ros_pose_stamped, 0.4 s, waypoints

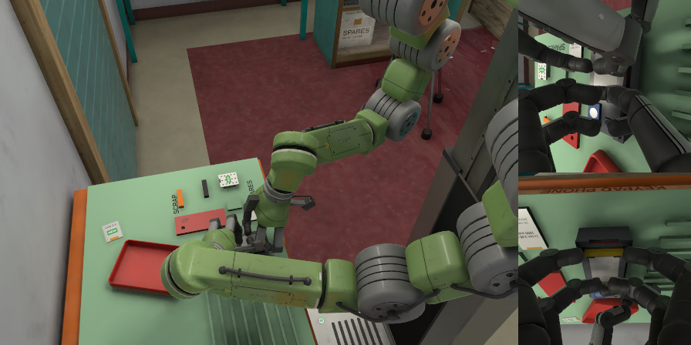R 360 -72 872, 31 2 -95, -4 100 0, 37, tips 19 -27 131, 18 26 131, -18 11 131, -18 -11 131. L 403 -63 873, -34 -61 -72, -8 78 -62, 0, tips 1 -10 141, 18 -11 108, -18 -11 109, -18 11 109. Base. Camera 434 463 1664, -11 -67 -73, -98 18 -2
right_pose: {position: {x: 0.3602, y: -0.0718, z: 0.8724}, orientation: {x: -0.019, y: 0.988, z: 0.005, w: 0.154}}
right_gripper: {position: 0.0367}
right_thumb: {thumb_x: 0.0186, thumb_y: -0.0272, thumb_z: 0.1306}
right_index: {index_x: 0.0184, index_y: 0.0255, index_z: 0.1307}
right_middle: {middle_x: -0.0184, middle_y: 0.0105, middle_z: 0.1309}
right_ring: {ring_x: -0.0184, ring_y: -0.0108, ring_z: 0.1306}
left_pose: {position: {x: 0.4034, y: -0.0634, z: 0.8733}, orientation: {x: -0.020, y: -0.927, z: 0.331, w: 0.174}}
left_gripper: {position: 0.0000}
left_thumb: {thumb_x: 0.0009, thumb_y: -0.0096, thumb_z: 0.1411}
left_index: {index_x: 0.0184, index_y: -0.0112, index_z: 0.1080}
left_middle: {middle_x: -0.0184, middle_y: -0.0113, middle_z: 0.1086}
left_ring: {ring_x: -0.0184, ring_y: 0.0112, ring_z: 0.1085}
base: {forward: 0.0000, left: 0.0000, turn_left: 0.000}

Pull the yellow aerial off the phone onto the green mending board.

right_pose: {position: {x: 0.3614, y: -0.0723, z: 0.8720}, orientation: {x: -0.025, y: 0.987, z: 0.001, w: 0.156}}
right_gripper: {position: 0.0272}
right_thumb: {thumb_x: 0.0186, thumb_y: -0.0182, thumb_z: 0.1286}
right_index: {index_x: 0.0184, index_y: 0.0191, index_z: 0.1282}
right_middle: {middle_x: -0.0184, middle_y: 0.0023, middle_z: 0.1275}
right_ring: {ring_x: -0.0184, ring_y: -0.0026, ring_z: 0.1272}
left_pose: {position: {x: 0.4011, y: -0.0629, z: 0.8609}, orientation: {x: -0.020, y: -0.926, z: 0.331, w: 0.179}}
left_gripper: {position: 0.0056}
left_thumb: {thumb_x: -0.0015, thumb_y: 0.0113, thumb_z: 0.1477}
left_index: {index_x: 0.0184, index_y: -0.0111, index_z: 0.1079}
left_middle: {middle_x: -0.0184, middle_y: -0.0105, middle_z: 0.1085}
left_ring: {ring_x: -0.0184, ring_y: 0.0104, ring_z: 0.1085}
base: {forward: -0.0001, left: -0.0004, turn_left: 0.000}
